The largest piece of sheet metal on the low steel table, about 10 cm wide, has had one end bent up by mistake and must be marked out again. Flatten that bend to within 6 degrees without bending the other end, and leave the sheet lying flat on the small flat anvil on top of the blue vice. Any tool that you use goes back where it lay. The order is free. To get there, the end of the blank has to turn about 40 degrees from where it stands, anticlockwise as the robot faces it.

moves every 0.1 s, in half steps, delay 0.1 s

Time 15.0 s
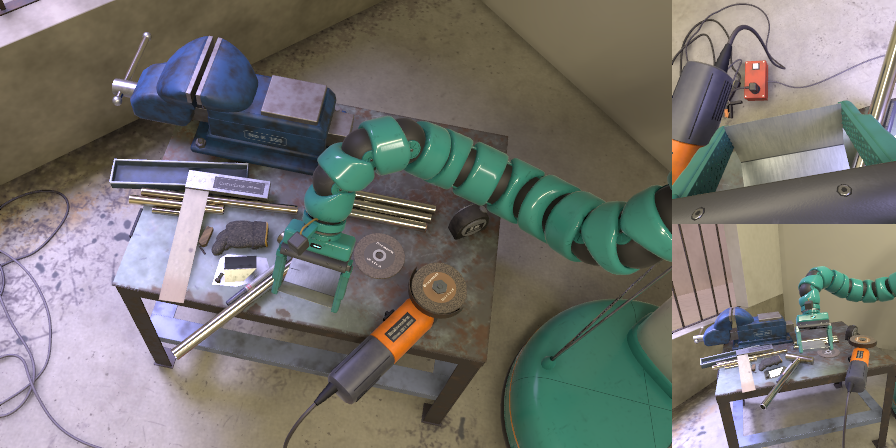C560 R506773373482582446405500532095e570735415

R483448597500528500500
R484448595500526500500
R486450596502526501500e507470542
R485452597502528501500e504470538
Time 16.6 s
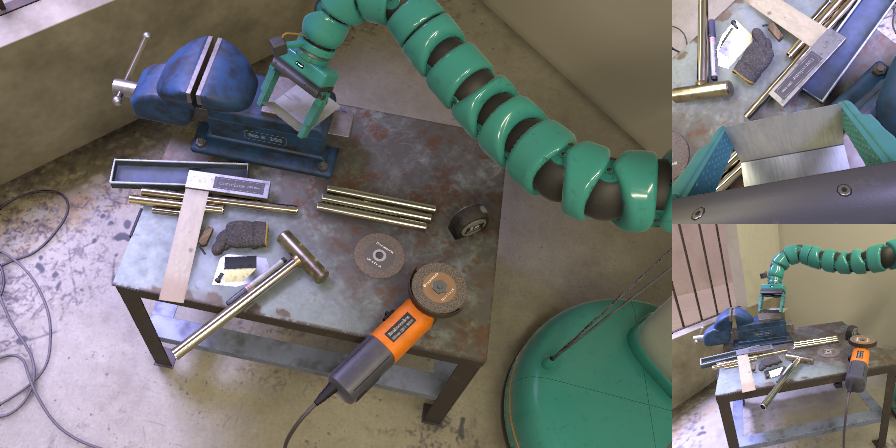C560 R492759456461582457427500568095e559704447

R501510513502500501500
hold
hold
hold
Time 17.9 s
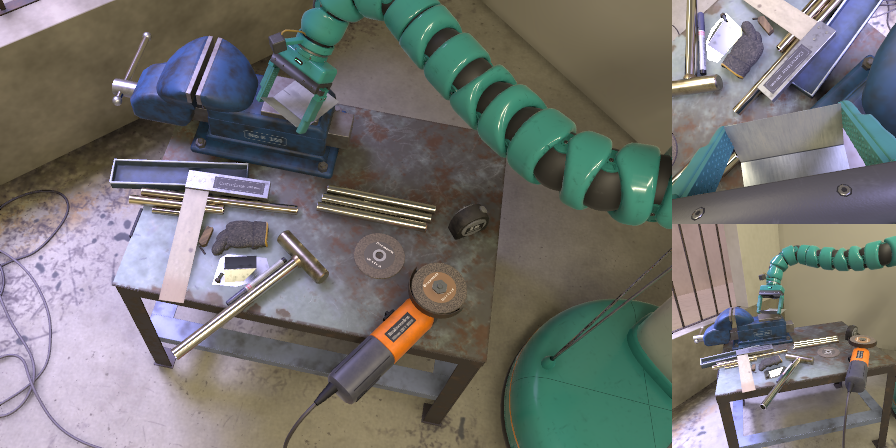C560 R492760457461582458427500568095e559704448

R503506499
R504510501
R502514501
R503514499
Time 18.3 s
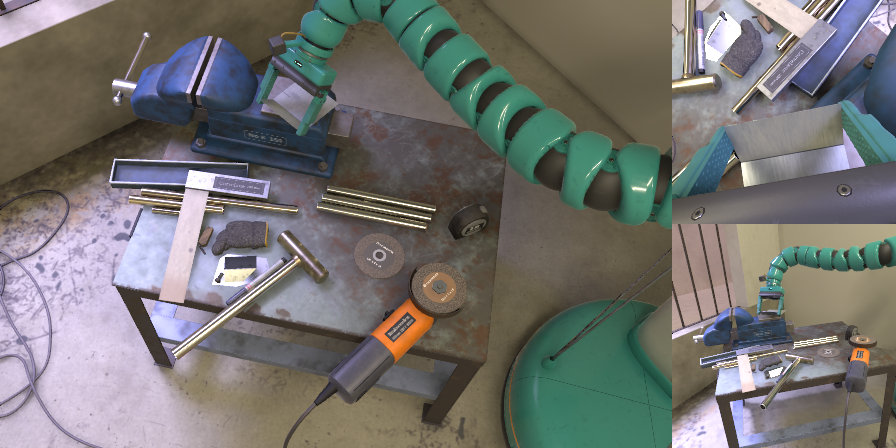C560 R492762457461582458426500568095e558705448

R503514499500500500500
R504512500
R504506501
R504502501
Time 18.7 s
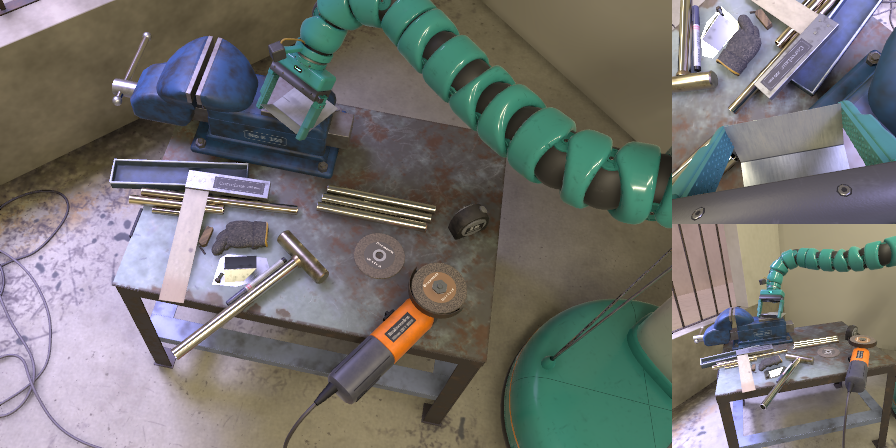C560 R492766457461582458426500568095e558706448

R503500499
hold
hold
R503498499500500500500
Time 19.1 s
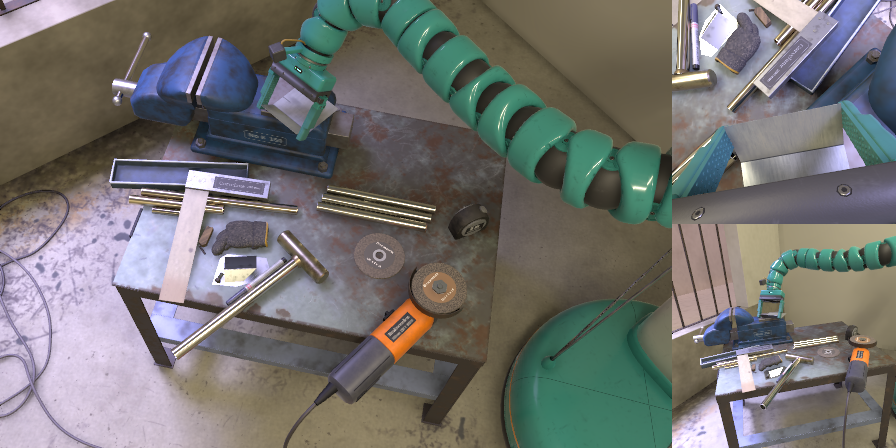C560 R492766458461582458426500568095e558706448

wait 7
R503498499500500500515
hold
hold
hold
hold
hold
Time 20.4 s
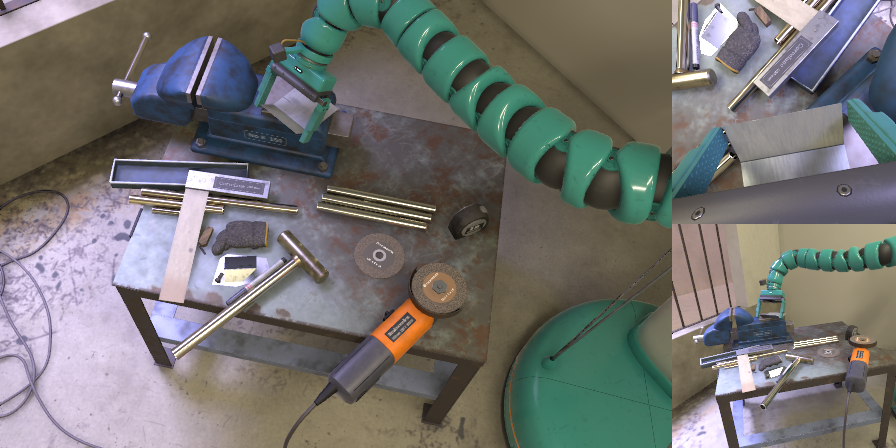C560 R492766458462582458426500568110e558706448

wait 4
R503496499
R503496499497500501500
hold
hold
hold
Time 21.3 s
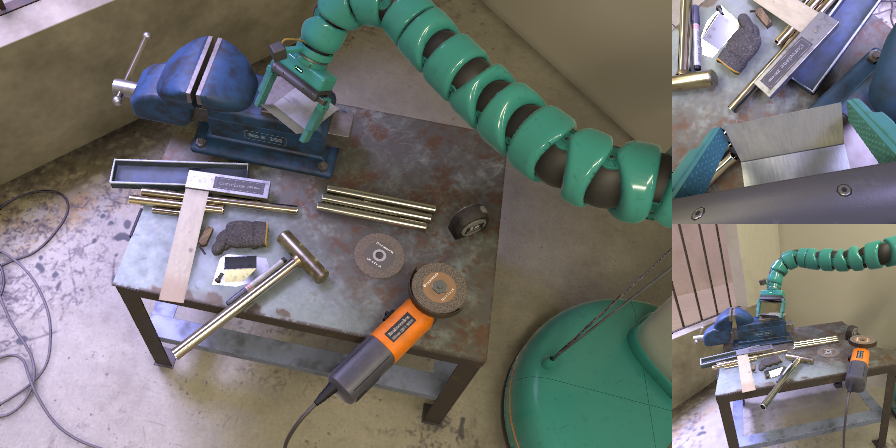C560 R492766458461582457426501568110e558706448

R503498499
Re503514510
Re507522514
R503498499500500500500e509524516
Re509520516
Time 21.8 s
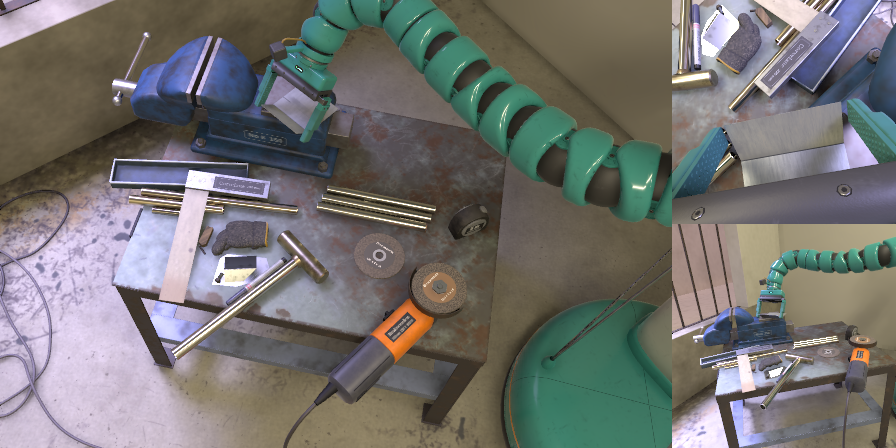C560 R492766458462582457426501568110e560710450

R503500499500500500500e507518516
Re505512515
hold
Re507504514
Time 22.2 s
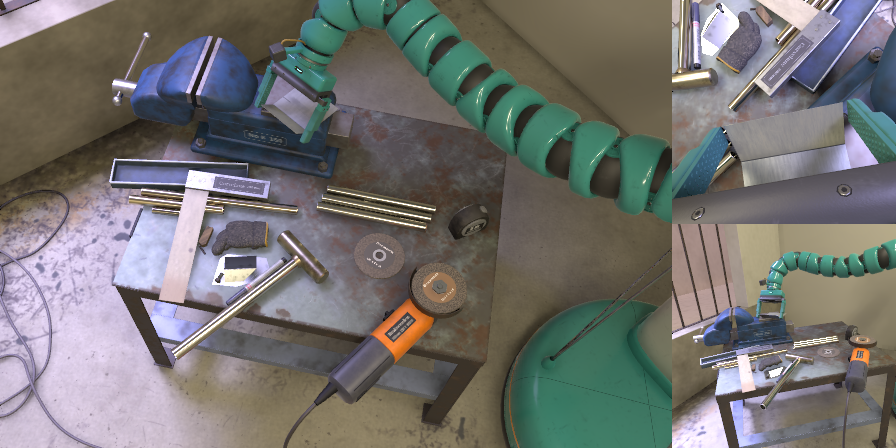C560 R492766458462582458426501567110e561713452

hold
R502496501
R501498498e504492512
Re509490516
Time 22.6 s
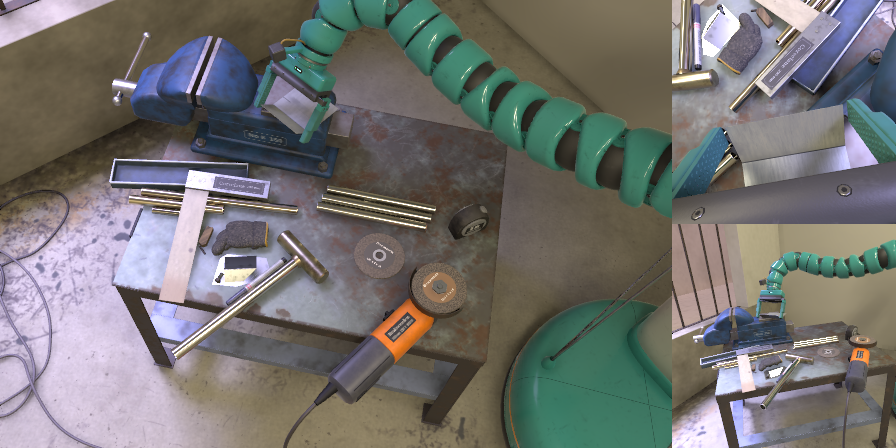C560 R492766457462582457426501567110e563713454

R503496499
R501496498e504482512
Re507474516
R504498501501502503500
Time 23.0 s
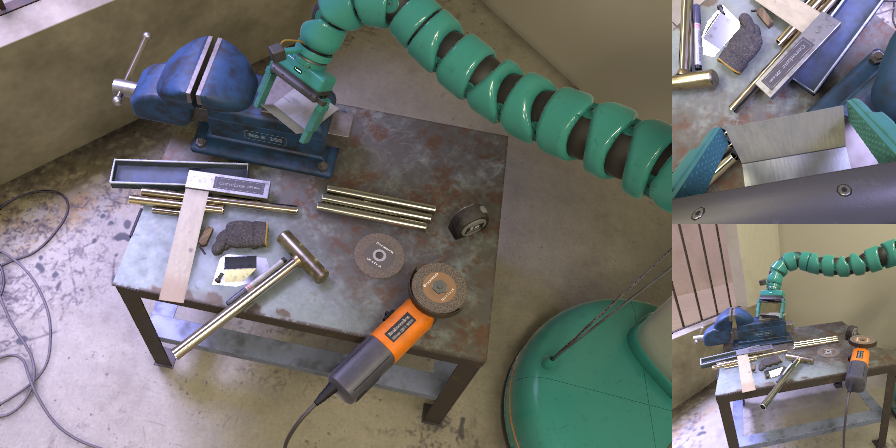C560 R492766458462582457426501568110e564711456

R501502496504504506500e513522494
R501506496507508509500
R501500498512514513500e525562458
R500504494514518519500e529570438
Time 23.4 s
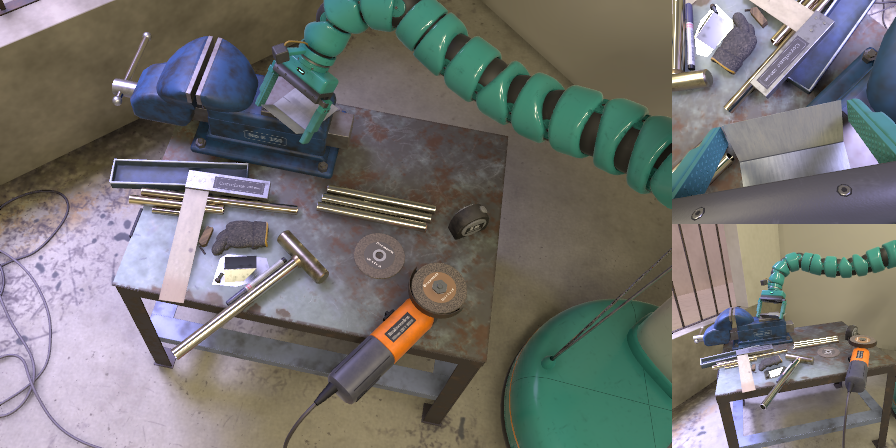C560 R492766458458582461428496570110e567716454

R501500496517520522500
R501498496518522524500
R501500498518524524500e509560400
R502502501519524523500
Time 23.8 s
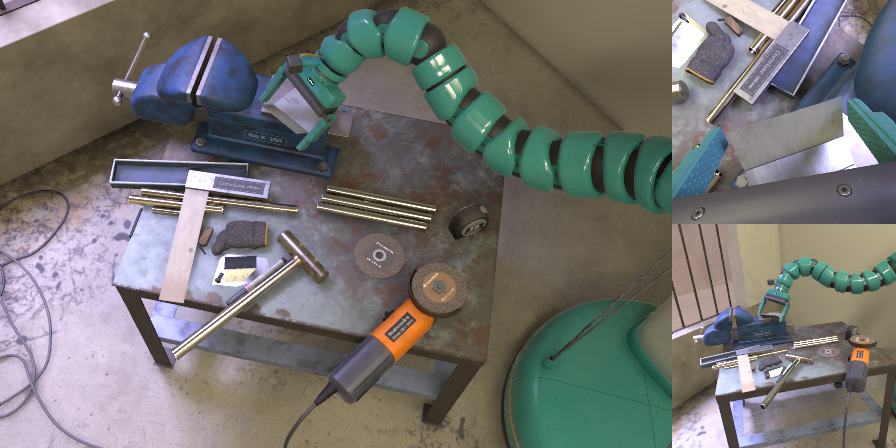C560 R493766457441578478441477577110e572731438

R503500499519524523500
R501504498521524523500
R501502498520524525500
R503502499521524523500
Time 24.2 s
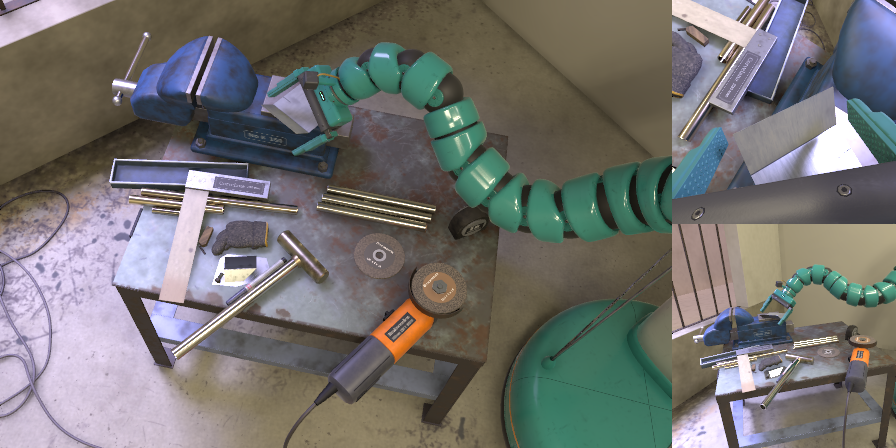C560 R493766458427568500461458582110e574742419

R501500503523526524500
R499502502523524524500
R500500504523524524500
R500500504522526526500
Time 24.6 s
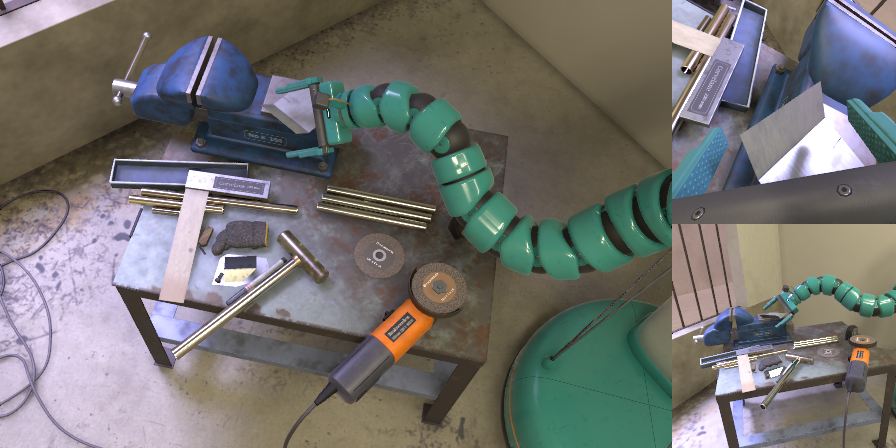C560 R493766458418553522483441579110e578752403

R500500504522526526500
R501498503522524526500
R501498503521524523500
R503498503521526523500
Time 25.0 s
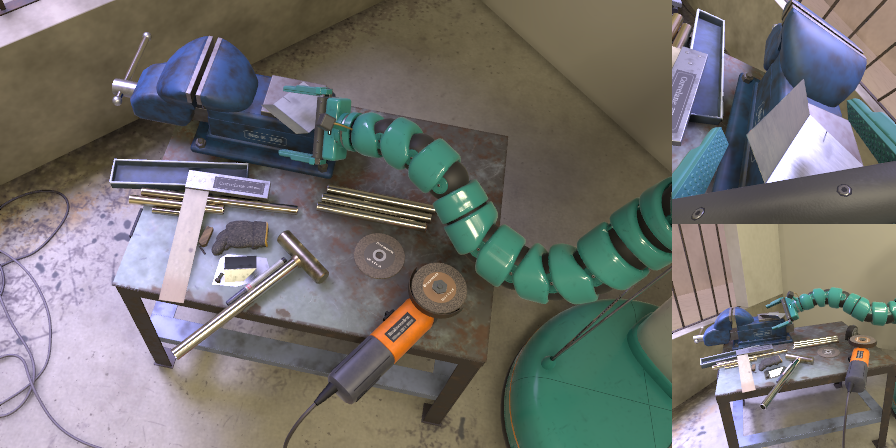C560 R494767460417531546511428569110e583761388

R503496503522526526500
R504500500520524525500
R504498500519520523500
R503500497515516517500
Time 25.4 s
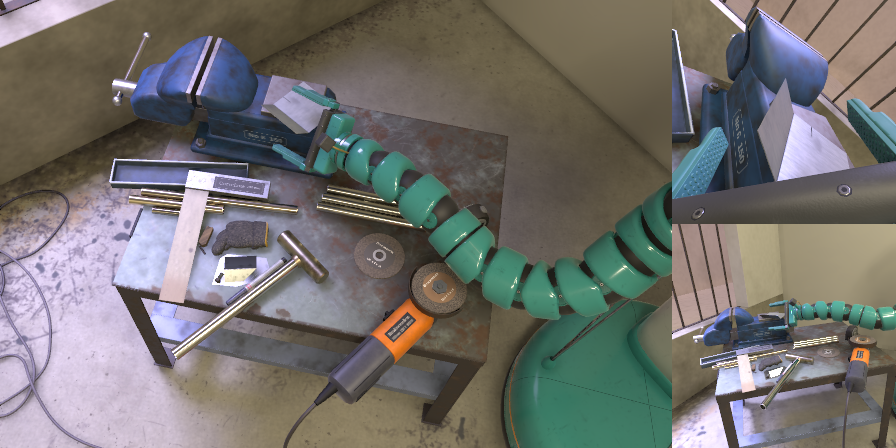C560 R494766461422512562532424556110e583764382

R503498499511510511500
R501496498506506507500
hold
R501498498
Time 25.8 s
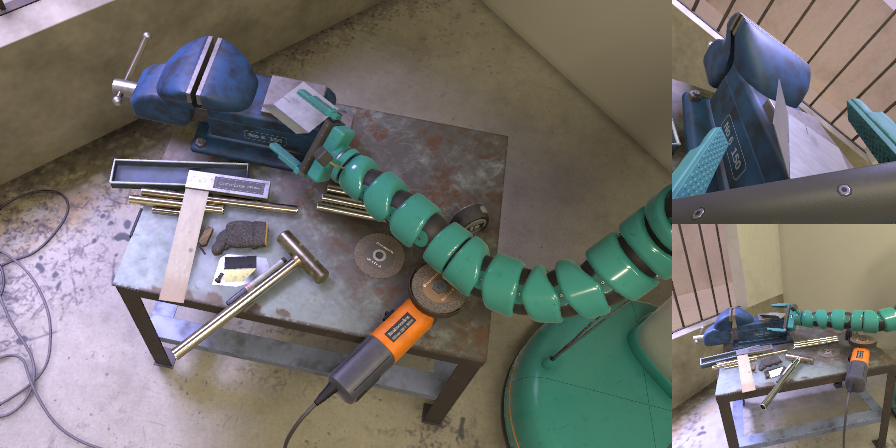C560 R495766461428500569544423546110e582765379

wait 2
R501498498500500500460
R503498499500500500460
R502498501500500500460
R500498500500500500460
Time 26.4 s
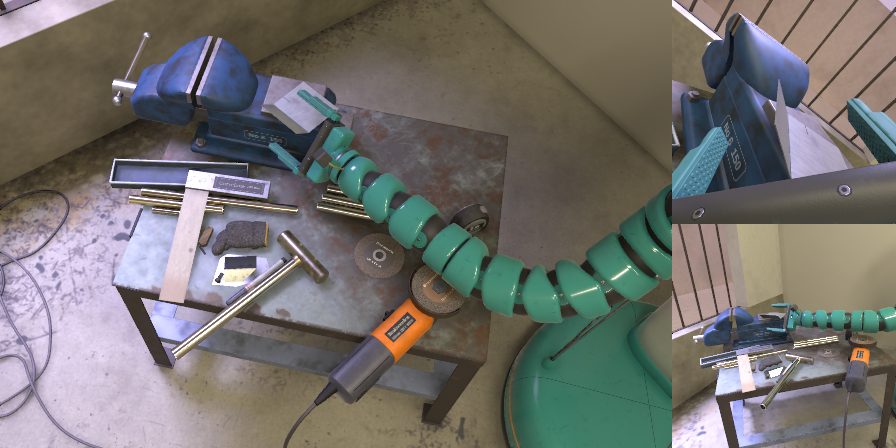C560 R495766461428500569544423546106e582765378

R502498501500500500460
R503498499500500500460
R503496499499500502460
R501498498499500502460
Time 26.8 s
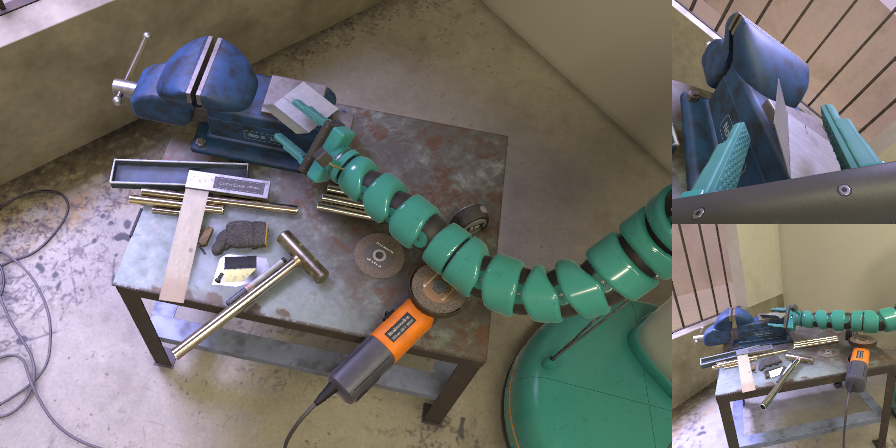C560 R495766461428501569544423546055e582765379

R500498500500500500467
R502498501
hold
hold
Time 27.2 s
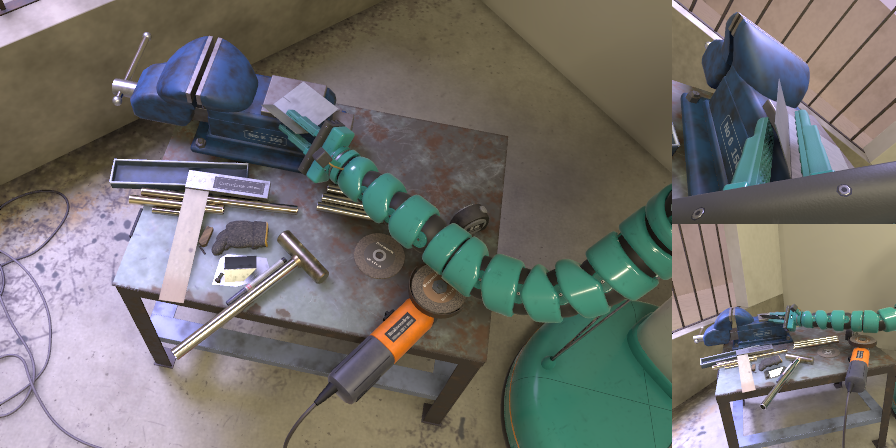C560 R495766461428501569544423547011e582764379

hold
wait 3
R501494498
R501480498e501486503
R502462501e500470504
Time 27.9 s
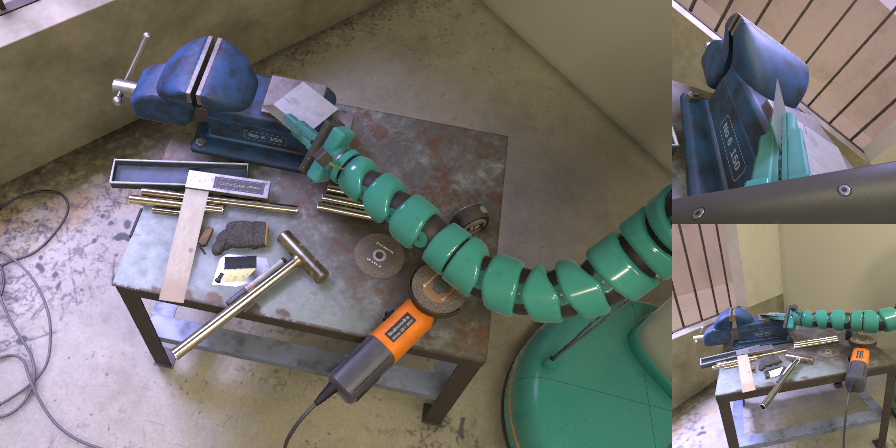C560 R495766461428501569544423547000e582764378

R502452501e500460504
R502456501e501460503
R503468499e500470504
R503484499e502488505
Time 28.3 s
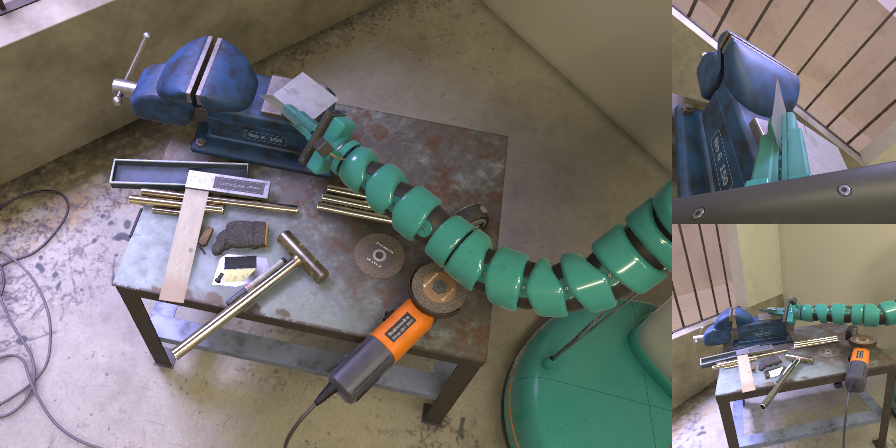C560 R495757461427501569544423547000e582755378

Re501498503
hold
hold
R501492498
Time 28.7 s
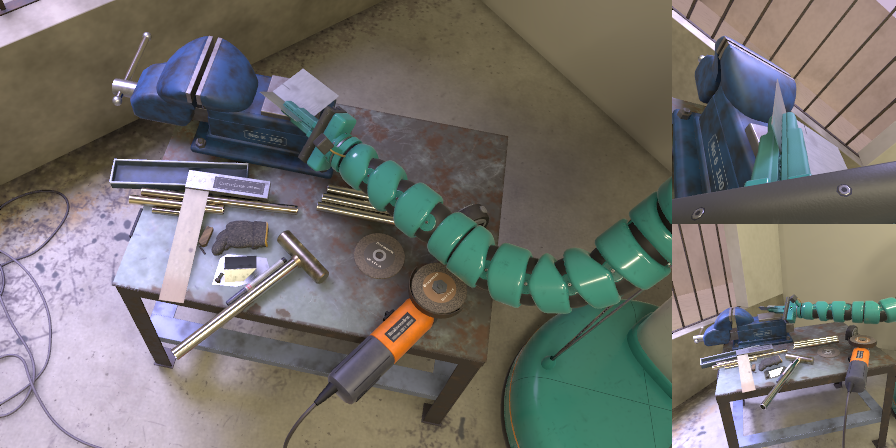C560 R495756461428501569544423547000e582755378

R501486496500498500500
R500482494497494503500
R500480489493490506500
R501480487488484508500
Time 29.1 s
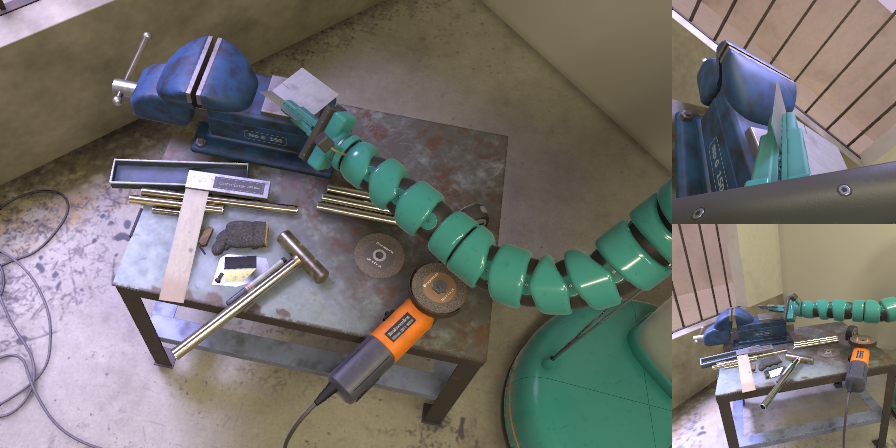C560 R494755460426501567543424548000e582754378

R501486486483478510500
R500490485479474511500
R500490485478472513500
R500492485478472513500
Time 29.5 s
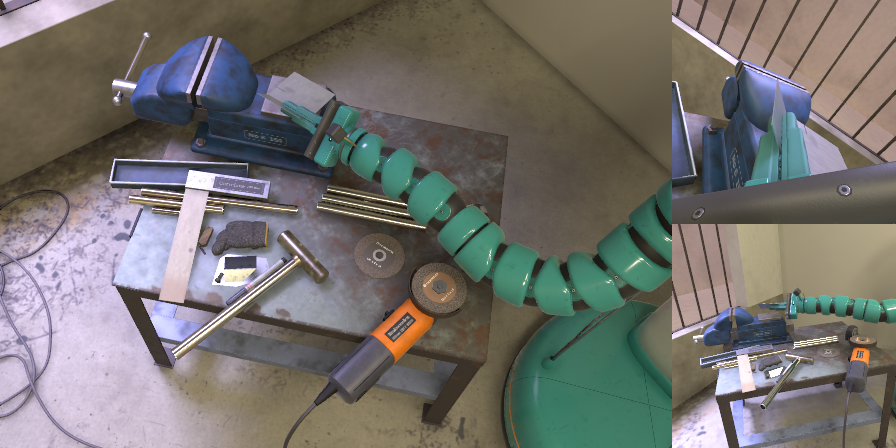C560 R494752457416503554539435565000e587757383

R500494483478472513500
R501492486478470513500
R503492486478470513500
R502492484476474512500
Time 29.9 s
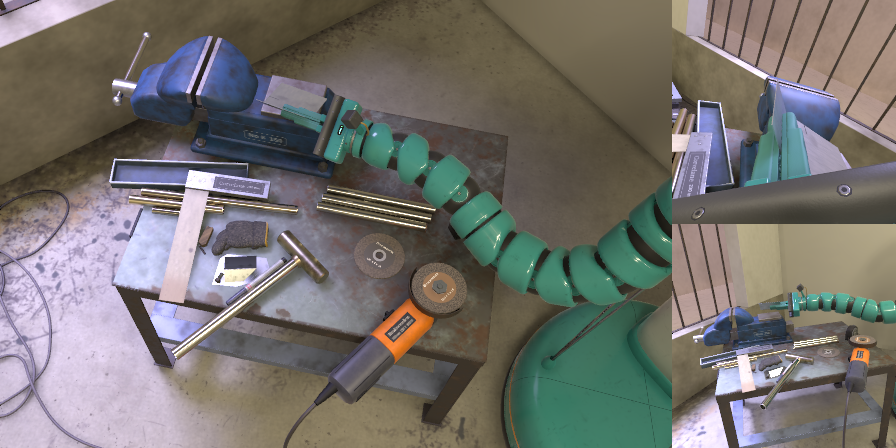C560 R494751454407503537530448580000e591760390

R502490484473478513500
R501488486470484512500
R500488483468488511500
R500486483464494509500
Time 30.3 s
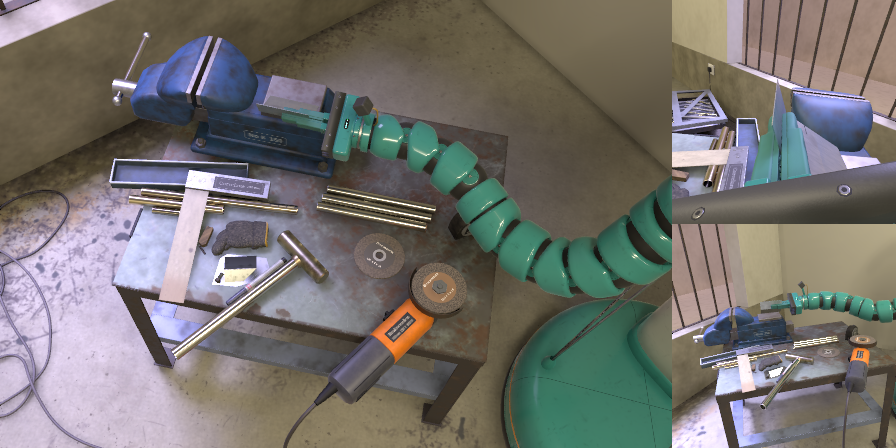C560 R494750450402500522520467592000e593760395

R498486484462498509500
R498488488463500507500
R501494496463500507500
R503506508462500509500
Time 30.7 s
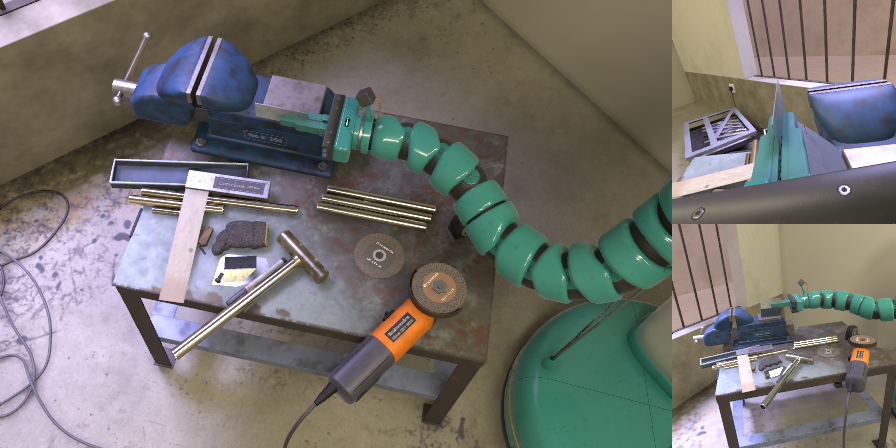C560 R493747447402500519519497598000e589756390

R505516519462500509500
R508522529463500507500
R509524532464500505500
R508524533472500506500
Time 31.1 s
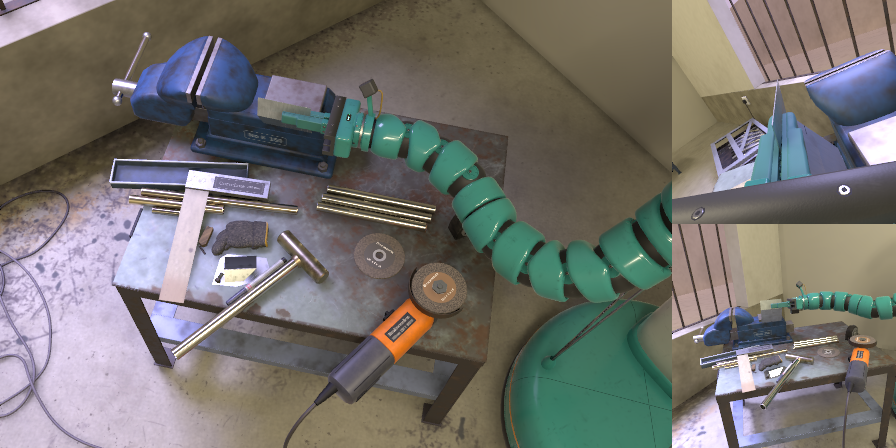C560 R494750451402499520519522596000e589755392

R508518533483500504500
R509510527500500500500
R507504520515500495500
R507500520531502493500
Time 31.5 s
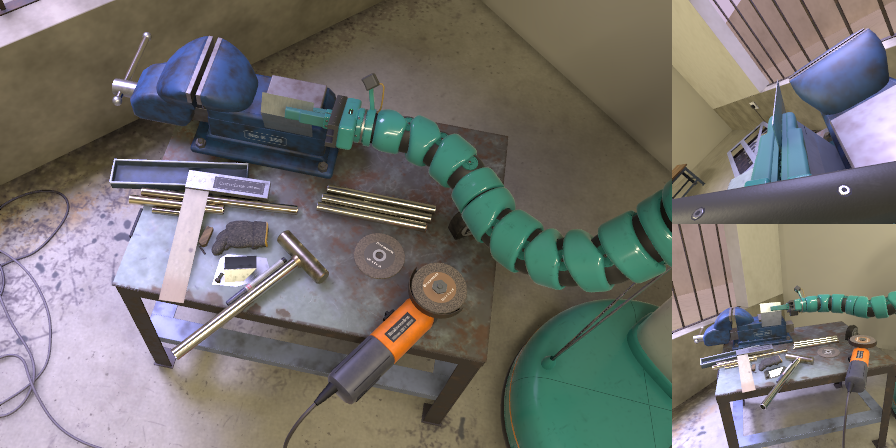C560 R495755457402499519517534592000e590757399

R506500517540502492504
R507496516544502492504
R506496513547502491504
R504496510544502492504
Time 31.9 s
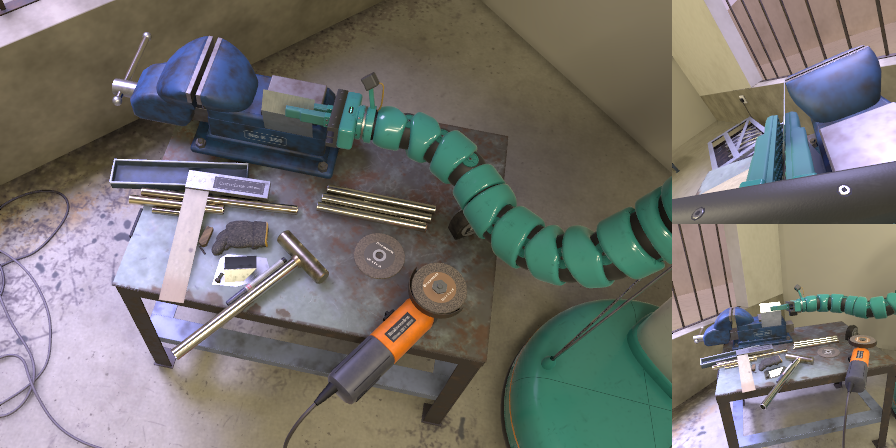C560 R495755458402499519519512598007e591759401

R506498507540502492504
R505498509531502493504
R505498509521502495504
R507498509516502498504
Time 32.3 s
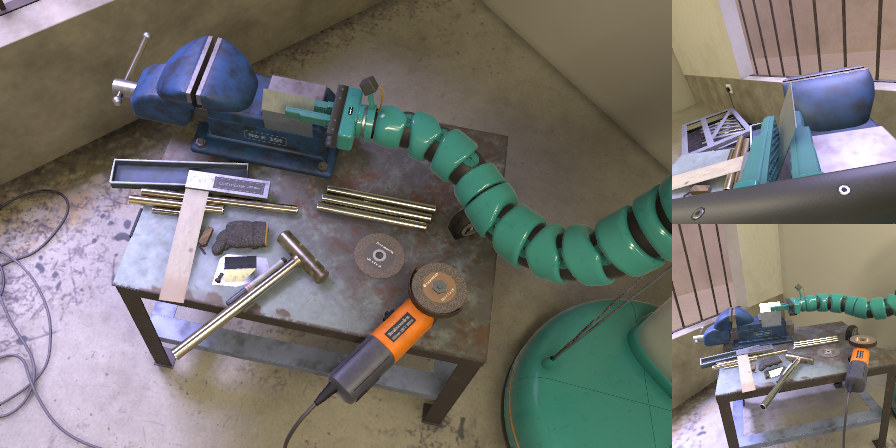C560 R495754459402499519519493598012e592760402

R505498509512502498504
hold
R506498507508502497504
hold
hold
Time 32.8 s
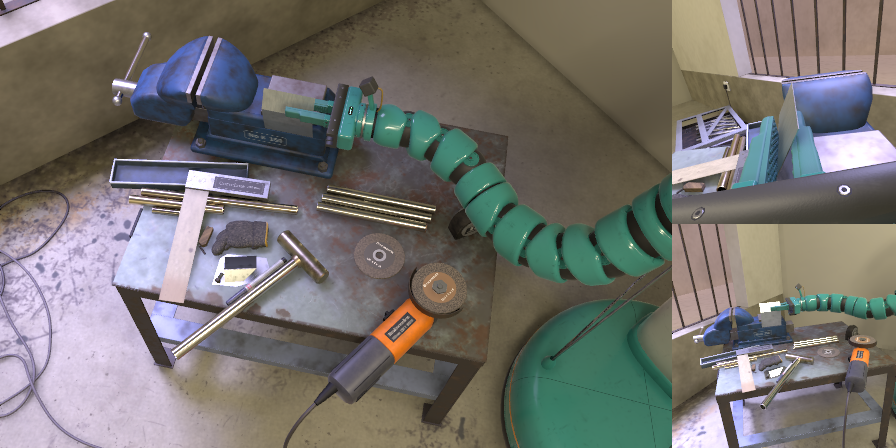C560 R495754459402499519519490598013e592760402

hold
R506498507510502497500
R506498507514502497500
R506496507521502495500
R505496509526502495500
R505494509531502493504
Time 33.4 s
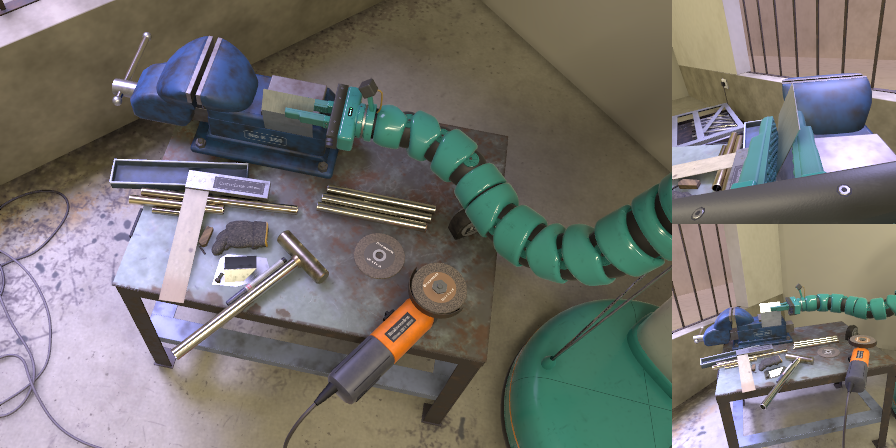C560 R495754459402499519519484597014e592760402

R507492509535502492504
R507490514537502493504
R507488516540502492504
R508486518542502491504
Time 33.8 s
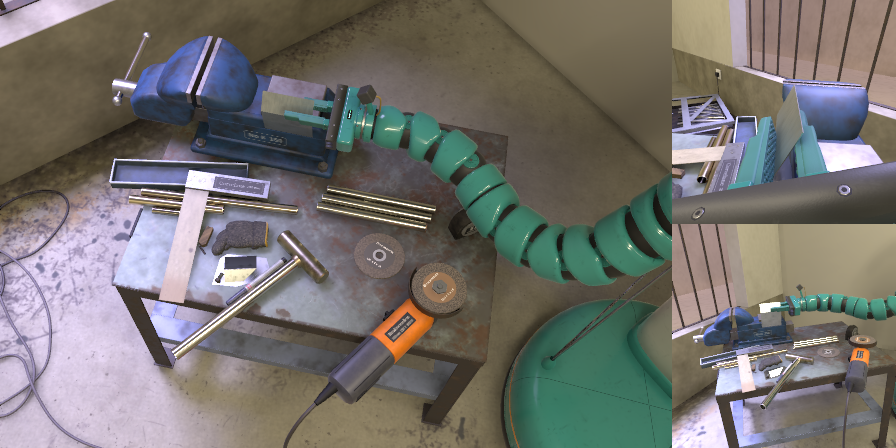C560 R495754458402499519518469593018e593761403

R508486518544502492504
R508486518544502492504
R509486516546502492504
R509486516547502491504
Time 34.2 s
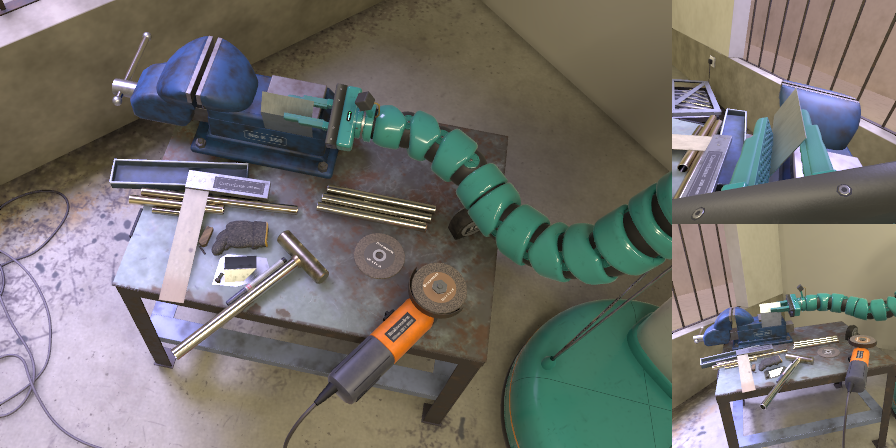C560 R495754458402500519517453587024e594762404

R509486516549502491504
R509488516549500491504
R507488516549502491504
R507488516549502491500
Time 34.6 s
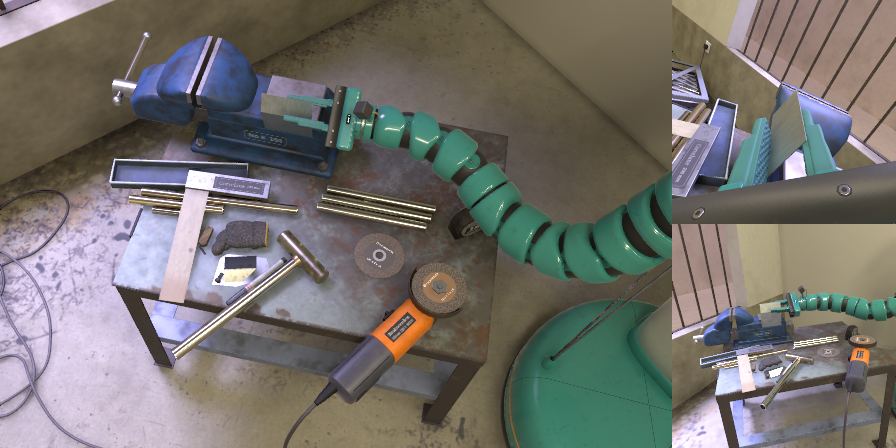C560 R495753457402500519514435574026e596763405

R507488516547502491504
R509488516546502492500
R509490516544500492500
R509490516537500493504
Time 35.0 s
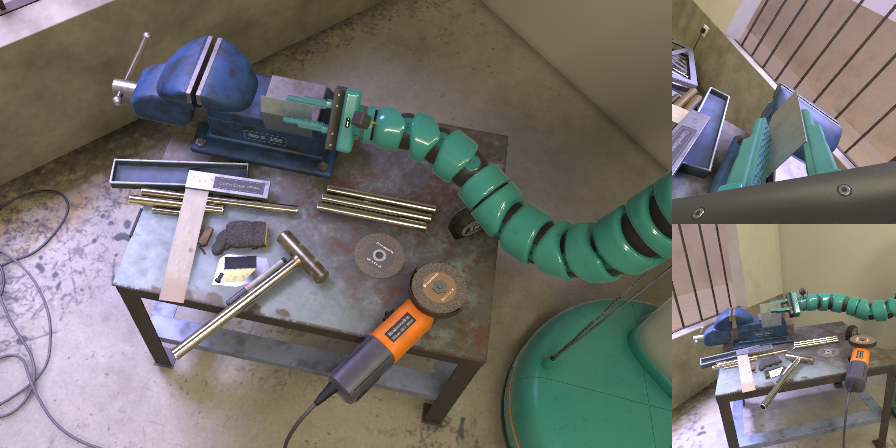C560 R495753456402500519512422562027e597763406

R509490516530502495500
R509490516526502495500
R508490518
hold
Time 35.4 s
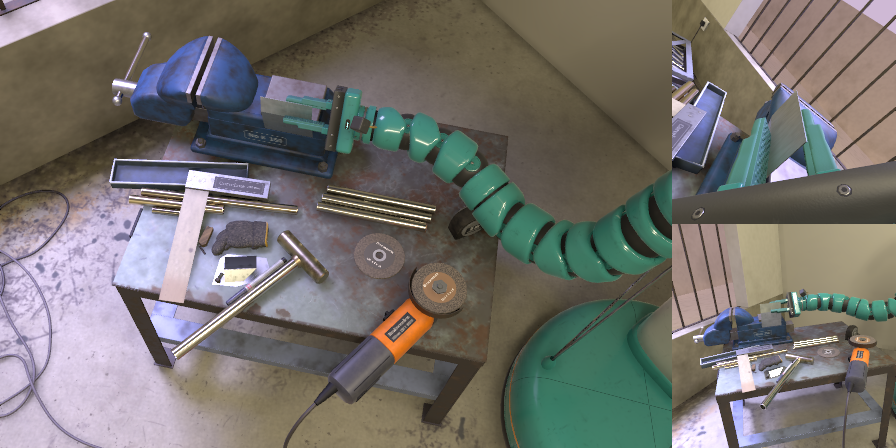C560 R495753456402500519512420558027e597764406

hold
R508490518528500494490
R508490518533500494500
R508488518537502493500
R509488516540500492500
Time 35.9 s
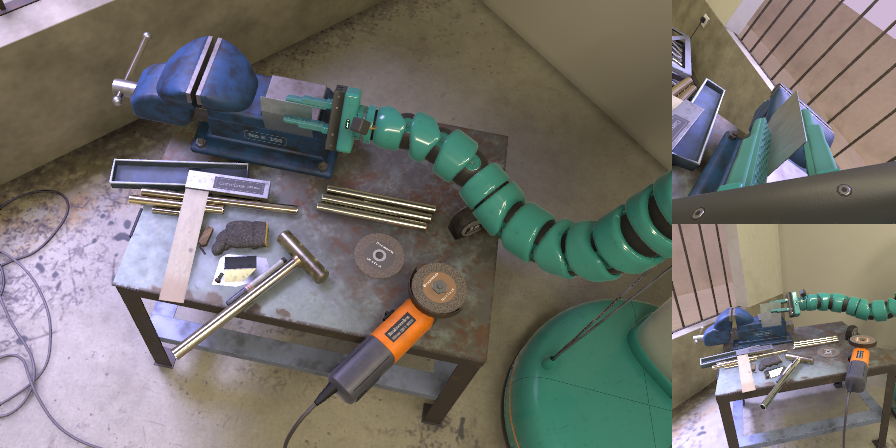C560 R495753456402500519511417554027e597764406

R509488516540500492500
R508488518537500493500
R508488518535500492500
R509488516533500492500
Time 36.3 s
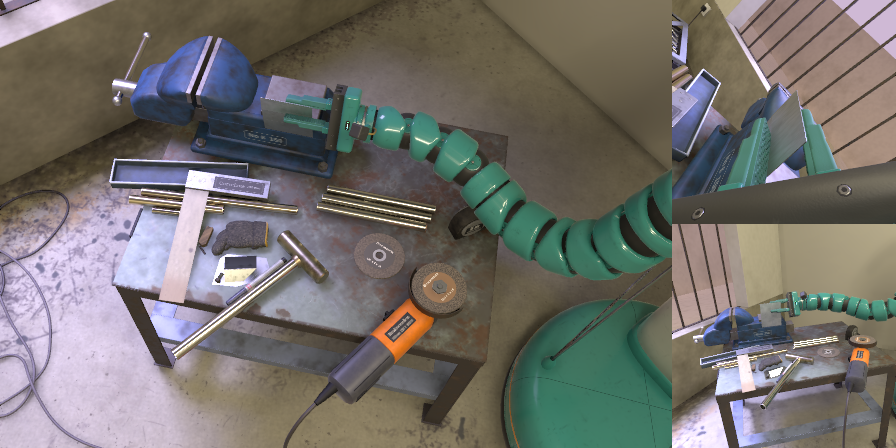C560 R495753456402500519508410543027e598764407

R507488516530500495500
hold
R508488518519500497500
R508488518512500496500
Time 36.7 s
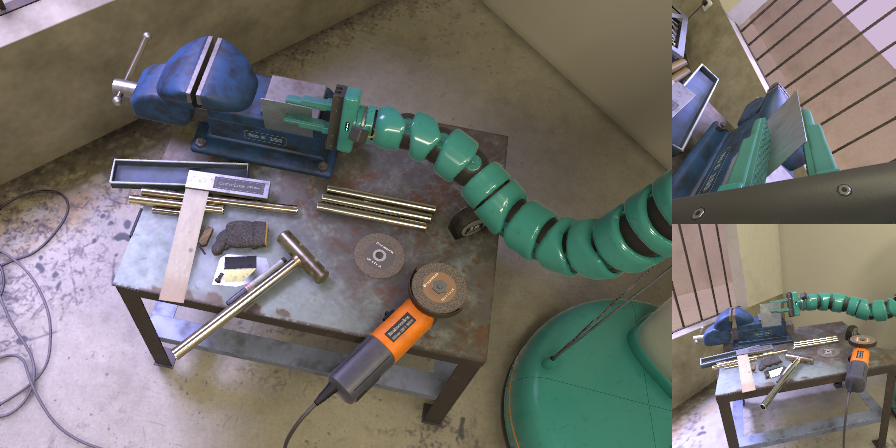C560 R495753456402500519508409540027e598764408

R507488516503500499500
R507488514494500500500
R507490509484500502500
R506490507477500504500
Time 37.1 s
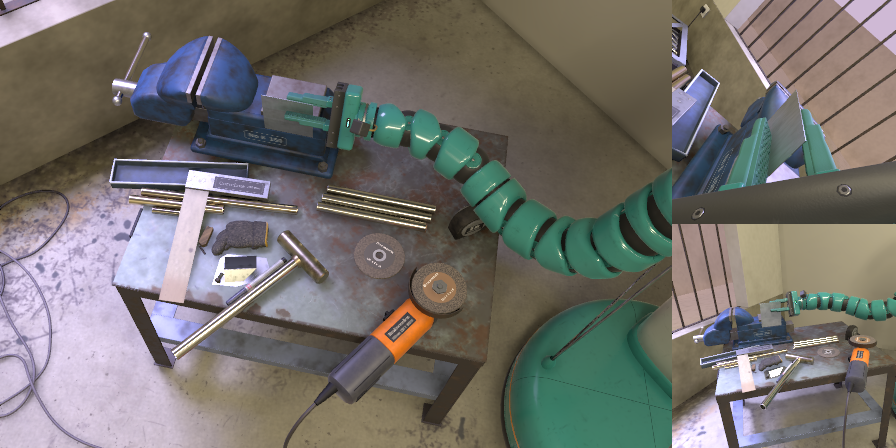C560 R495752458402500519510413549025e598764408

R503490503473500504490
R501492503472500506490
R500492500469500507490
R501494498467500506491
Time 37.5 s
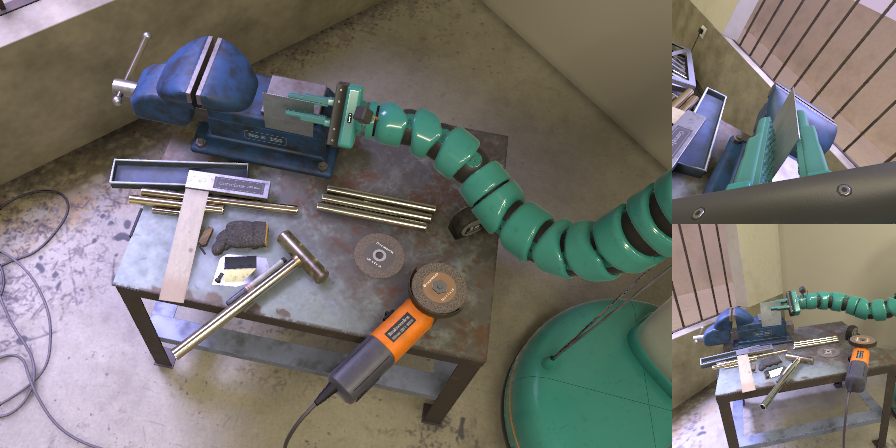C560 R495752458402499519514428568017e596763406

R502492501467500506492
R503494503467500506494
R503490503467500506495
R501484498472500506500
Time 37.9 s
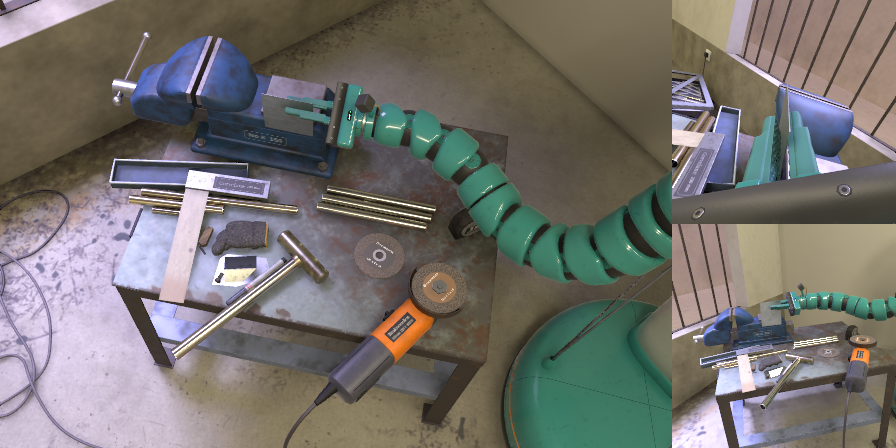C560 R495752457402500519517449585008e594761403

R500472494483500504500
R500460489
R500454489512500498500
R497458490526500495500
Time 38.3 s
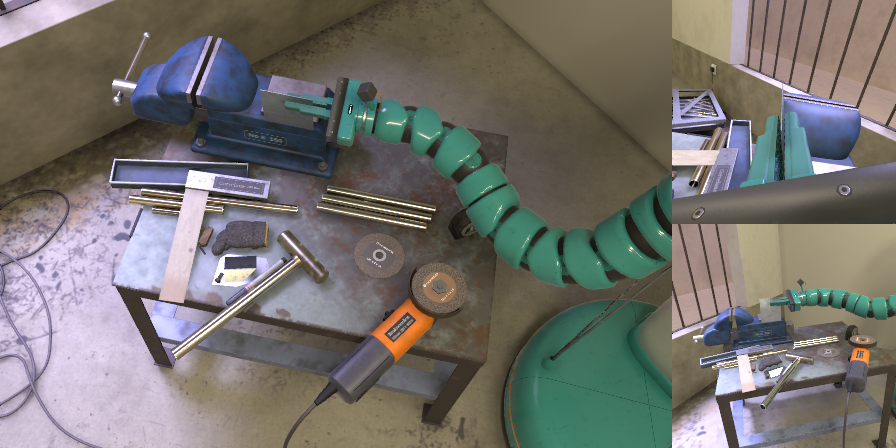C560 R495746456402500519518460590003e592759401

R498476495535500494500
R498496499537500493500
R499508504537500493500
R498512506539500494500
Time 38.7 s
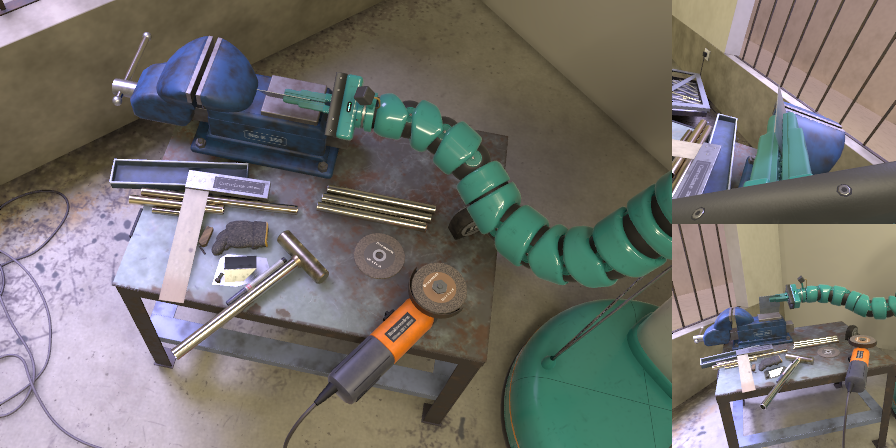C560 R494743456402500520515436576001e593759403

R499514504539500494500
R500514506540500492500
R502514507537500493500
R502518507537500493500
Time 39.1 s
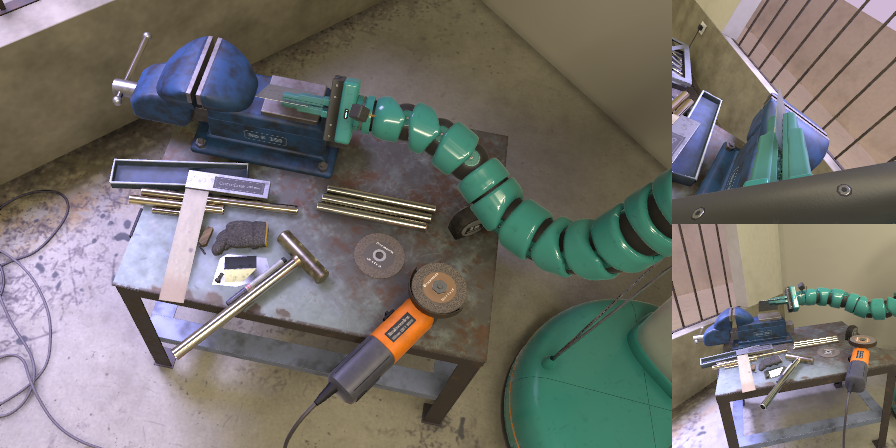C560 R494747457402500519511419558001e595761406

R503528503537500493500
R503534503538500491500
R506536502538500491500
R507536503537500493500
